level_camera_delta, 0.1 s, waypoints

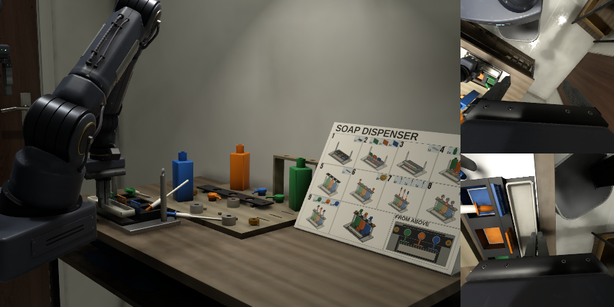R -334 361 1387, -1 100 0, -77 -1 -63, 2. L -642 68 1445, 0 100 0, -93 0 37, 110. Base. Camera 1192, 0 16 99, 100 0 0

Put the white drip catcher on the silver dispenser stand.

R500502500500500500498 L500500500500500500500 B500500500
